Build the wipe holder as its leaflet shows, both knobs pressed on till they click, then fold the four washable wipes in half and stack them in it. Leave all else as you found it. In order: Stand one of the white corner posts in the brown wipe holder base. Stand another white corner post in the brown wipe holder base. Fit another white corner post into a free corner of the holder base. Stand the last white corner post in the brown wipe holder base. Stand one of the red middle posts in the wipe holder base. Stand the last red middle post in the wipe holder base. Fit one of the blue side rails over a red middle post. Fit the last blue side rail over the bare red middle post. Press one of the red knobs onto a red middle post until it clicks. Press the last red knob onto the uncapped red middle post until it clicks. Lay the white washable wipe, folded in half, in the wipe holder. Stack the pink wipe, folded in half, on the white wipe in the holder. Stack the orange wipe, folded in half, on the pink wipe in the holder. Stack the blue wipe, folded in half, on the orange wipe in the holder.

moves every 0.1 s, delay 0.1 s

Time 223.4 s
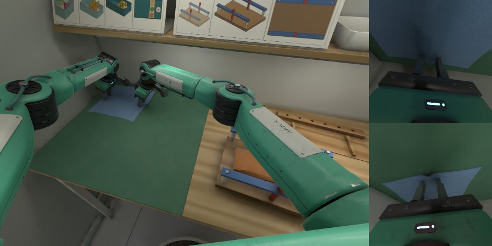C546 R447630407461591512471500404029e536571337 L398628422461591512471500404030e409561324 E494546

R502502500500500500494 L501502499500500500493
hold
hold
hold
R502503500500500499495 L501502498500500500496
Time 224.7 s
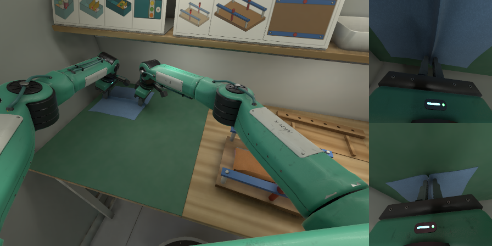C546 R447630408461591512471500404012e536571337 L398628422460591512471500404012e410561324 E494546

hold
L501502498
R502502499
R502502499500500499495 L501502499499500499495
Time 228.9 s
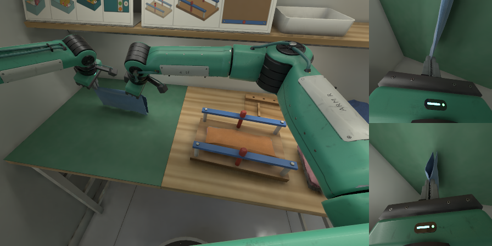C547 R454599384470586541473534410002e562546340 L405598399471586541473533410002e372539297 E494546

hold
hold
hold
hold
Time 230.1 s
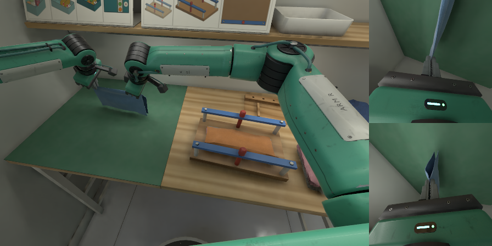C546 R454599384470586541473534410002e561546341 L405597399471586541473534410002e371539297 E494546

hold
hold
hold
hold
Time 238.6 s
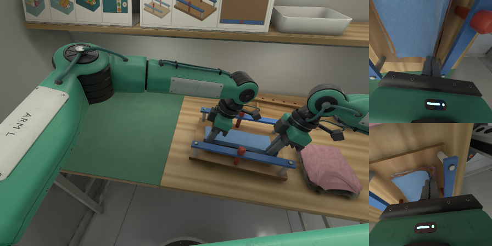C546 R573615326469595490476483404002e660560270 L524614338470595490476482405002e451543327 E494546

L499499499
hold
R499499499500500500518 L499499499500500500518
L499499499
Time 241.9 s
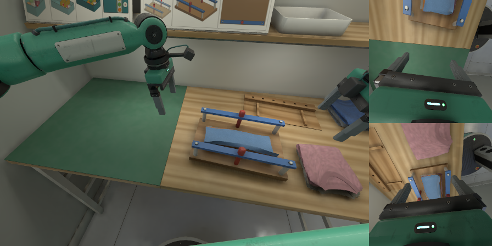C546 R602579328486599503476500403110e663557258 L488586358514599497476500403110e398538317 E494546

L499499499
hold
R498499500
R496499501501496500500
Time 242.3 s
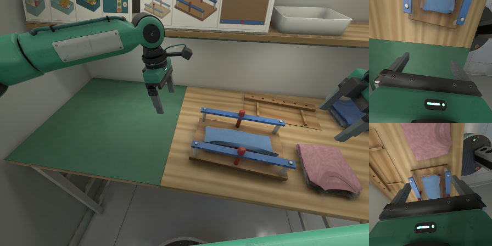C546 R602580327486599503476500403110e663557257 L487586359513599497476500403110e397538317 E494546

R492499503501492500500
R488499505500488501500
R485499506500485502500
R484500507500483502500
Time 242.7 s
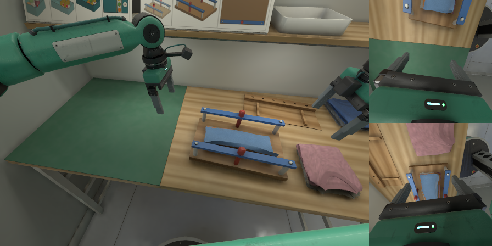C546 R598580329485599502489500401110e663557260 L487586359513599497476500403110e397538317 E494546

R483501506500483501500
R483501506500483501500e494494519
R483502505500483502500
R482502505500483502500
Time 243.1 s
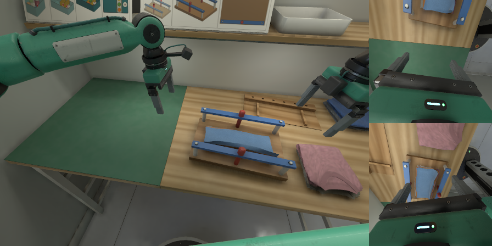C546 R592581332483598498513500401110e661556268 L487586359513599497476500403110e397538317 E494546

R482503505499483502500
R482503505499484502500
R481503504499484502500
R481504504499484501500
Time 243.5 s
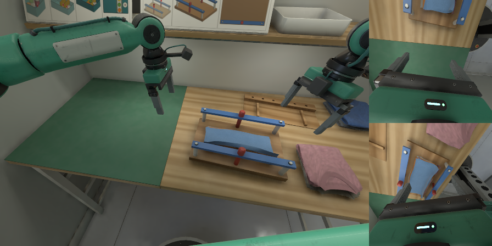C546 R585583335481598492537499407110e659554275 L487586359513599497476500403110e397538317 E494546

R481505504499483501500
R480506504499483502500
R480506503499483502500
R480506503499484501500e489496522
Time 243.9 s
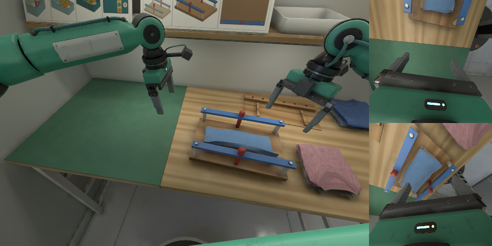C546 R577585337481597485558499419110e655554284 L487586359513599497476500403110e397538317 E494546

R480507504499484501500
R480507504499483502500
R480509503498483502500
R480509503498484502500
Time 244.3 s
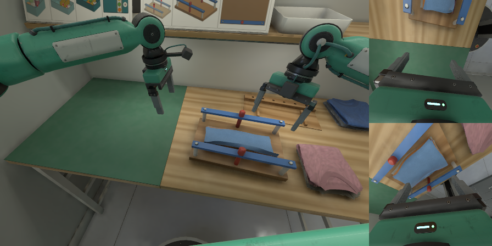C546 R569588339483596479576499435110e651553293 L487586358513599497476500403110e397538317 E494546

R480510503499484501500
R479510503499483501500
R479513503498483501500
R478522501498484501500
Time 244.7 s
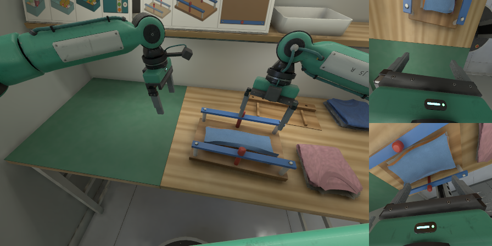C546 R561593340487595473589499455110e644555302 L487586358513599497476500403110e397538317 E494546

R478532497498485501500
R481531496498487501500
R486523496498491501500e490506512
R493512497e494502506
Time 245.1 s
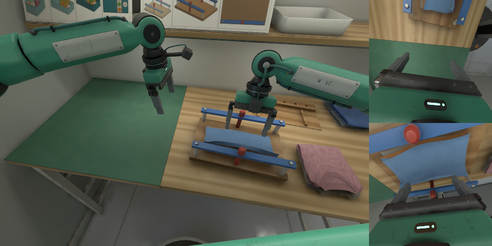C546 R553605340492594467597500474110e638559310 L487586358513599497476500403110e397538317 E494546

R497503498
hold
hold
hold
R499501499
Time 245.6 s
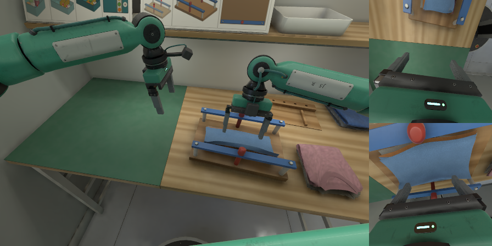C546 R552607339492594467597500476110e637560311 L487586358513599497476500403110e397538317 E494546

R499503498
R499505497500499500500
R499505496
R499505497
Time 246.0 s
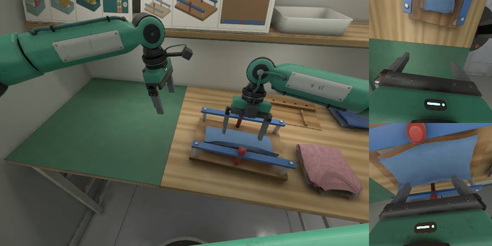C546 R552609339492594467597500476110e637560311 L487586358513599497476500403110e397538317 E494546

R499505497
R499505497
R499504496
R499503496
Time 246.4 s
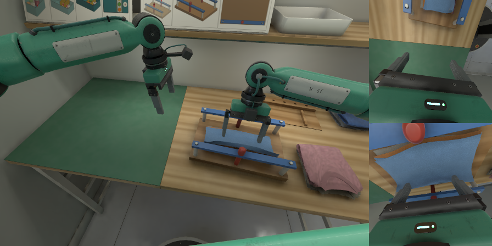C546 R552611338492594467597500476110e637561311 L487586358513599497476500403110e397538317 E494546

R498503495
R498504495
R498504495
R498503495
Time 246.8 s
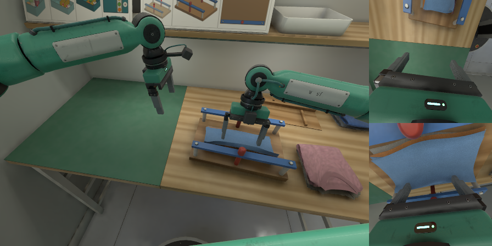C546 R551613336492594467597500476110e637562311 L487586358513599497476500403110e397538317 E494546

R498503494
R498503494
R499502495
R499502495
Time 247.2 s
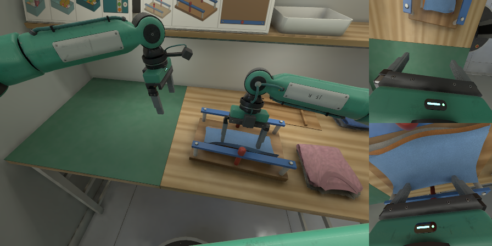C546 R551615334492594467597500477110e638563310 L487586358513599497476500403110e397538317 E494546

R498503495
R498503494
R498503495
R498503495
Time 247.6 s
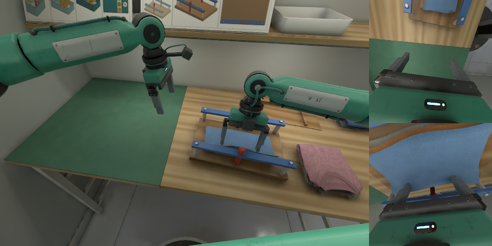C546 R550616332492594467597500476110e638564310 L487586358513599497476500403110e397538317 E494546

R498504495
R499504496
R499505497
R499504497
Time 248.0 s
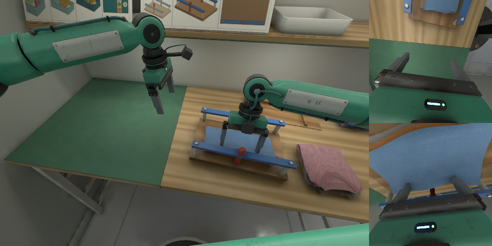C546 R550618331492594467597500477110e638564310 L487586358513599497476500403110e397538317 E494546

hold
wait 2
R499500499
R499503499
R499505498
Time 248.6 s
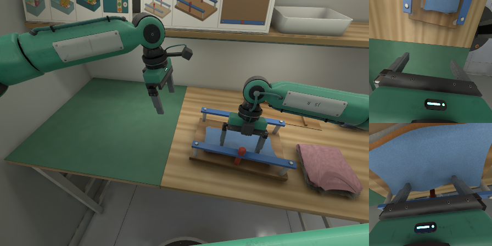C546 R550619331492594467597500476110e638565309 L487586358513599497476500403110e397538317 E494546

R499505498
R499505499
R500505499
R500505499
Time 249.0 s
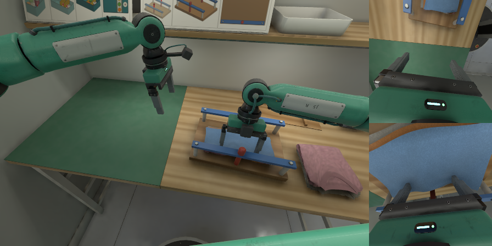C546 R550621331492594467597500476110e638566310 L487586358513599497476500403110e397538317 E494546

R500504499
R499499499
hold
hold
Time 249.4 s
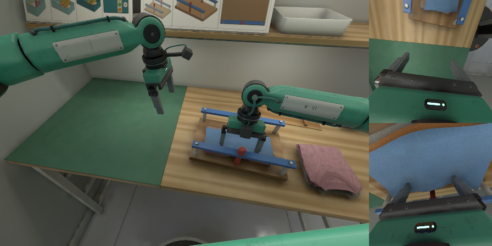C546 R550622331492594467597500476110e638566310 L487586359513599497476500403110e397538317 E494546

hold
hold
hold
R501491502501501500500
R502480506
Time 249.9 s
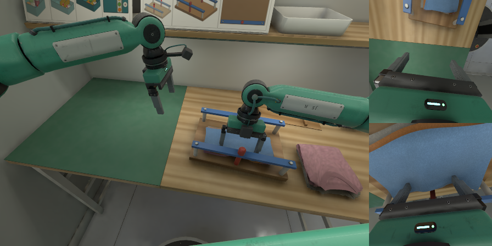C546 R550622331492594467597500476110e638566310 L487586358513599497476500403110e397538317 E494546

R502469509
R502462511
R505456511503500499500
R509455510505500499500
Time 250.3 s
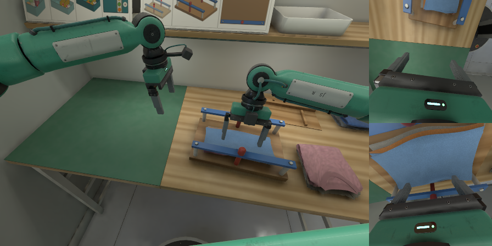C546 R551609335492594468597500476110e638562310 L487586358513599497476500403110e397538317 E494546

R512458508507500498500e504480495 Le501502501
R514464504507500498500
R516472499507500498500
R519478496506500498500
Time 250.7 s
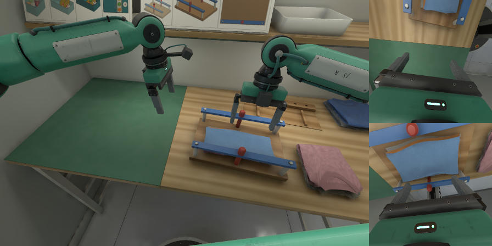C546 R556593338494597477597500476110e640555308 L487586358513599497476500403110e397538317 E494546

R524481494505500498500
R528482492505500499500
R532484490504500499500
R537486488504500499500
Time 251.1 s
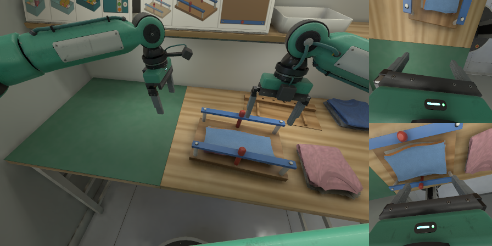C546 R567586336495599485597501475110e646553300 L487586358513599497476500403110e397538317 E494546

R541488486504500499500
R545490484503500498500
R549491482503500498500
R550493482
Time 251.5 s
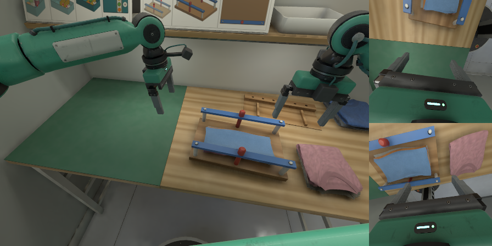C546 R585581331497599490597500476110e655554284 L487586358513599497476500403110e397538317 E494546

R542496484502500499500
R531498488
R515499493
hold
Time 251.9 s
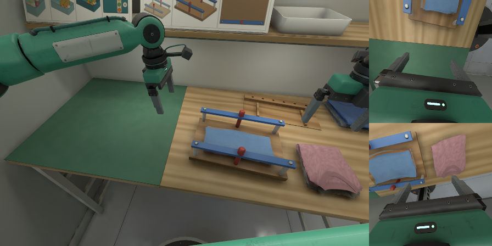C546 R601580325497600492597501476110e661556266 L487586359513599497476500403110e397538317 E494546

R499499499
hold
hold
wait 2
R500499499
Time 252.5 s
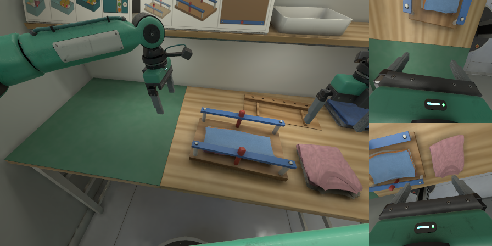C546 R601580325498600492597500476110e662556265 L487586359513599497476500403110e397538317 E494546

hold
hold
hold
hold
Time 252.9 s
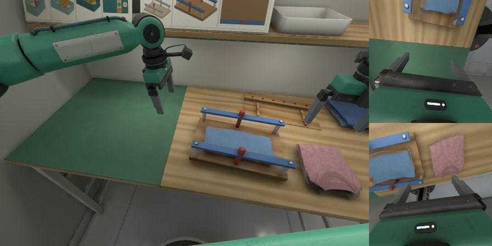C546 R602580325498600492597500476110e662556265 L487586359513599497476500403110e397538317 E494546

hold
hold
hold
hold
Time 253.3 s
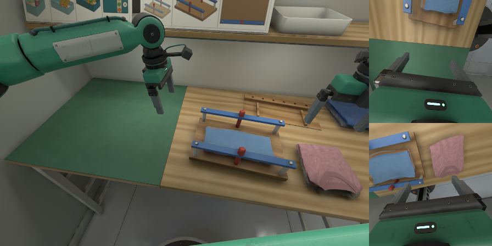C546 R602580325498600492597500476110e662556265 L487586359513599497476500403110e397538317 E494546

hold
hold
hold
hold
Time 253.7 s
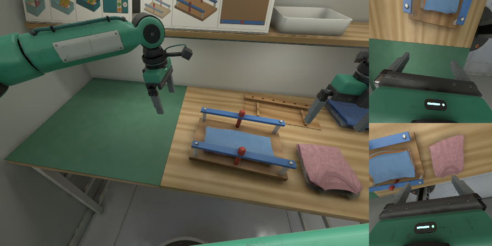C546 R602580325498600492597500476110e662556265 L487586359513599497476500403110e397538317 E494546

done
